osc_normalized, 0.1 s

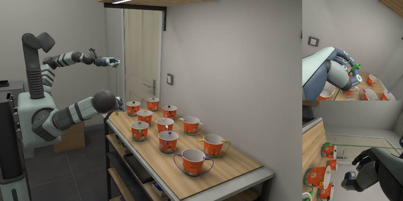R 505 7 201, 74 26 -62, 1 92 40, 14, tips 14 21 90, 14 58 92, 6 37 62, -9 34 55. L 504 89 447, 23 -94 -25, -97 -21 -9, 2, tips 15 -28 90, 17 -46 92, 5 -38 52, -8 -36 47. Base. Camera 32 -1183 677, 46 83 -32, 88 -48 2

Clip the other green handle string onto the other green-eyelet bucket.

[-0.038, 0.075, -0.007, -0.037, -0.080, 0.078, 0.66, 0.000, 0.000, 0.000, 0.000, 0.000, 0.000, 0.000, 0.000, 0.000, 0.000, 0.000, 0.000, 0.008, 0.080, 0.093, -0.104, -0.015, 0.037, 0.99, 0.000, 0.000, 0.000, 0.000, 0.000, 0.000, 0.000, 0.000, 0.000, 0.000, 0.000, 0.000, 0.000, 0.000, 0.000]
